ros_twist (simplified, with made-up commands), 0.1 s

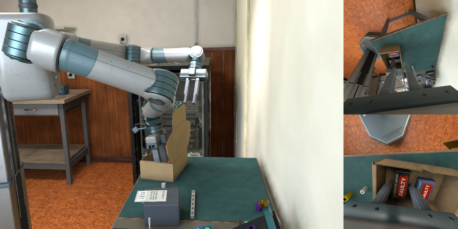R 526 -14 875, 15 -9 -98, 52 85 0, 58. L 697 145 1135, -30 -49 -82, 85 -52 0, 30. Base. Camera 280 -1302 1418, 21 95 -22, 97 -23 -3

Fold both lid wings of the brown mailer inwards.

right_twist: {linear: {x: 0.000, y: 0.000, z: 0.090}, angular: {x: 0.00, y: 0.00, z: 0.00}}
right_gripper: {position: 0.058}
left_twist: {linear: {x: 0.016, y: 0.015, z: -0.090}, angular: {x: 0.00, y: 0.00, z: 0.00}}
left_gripper: {position: 0.030}
cmd_vel: {linear: {x: 0.000, y: 0.000}, angular: {z: 0.00}}
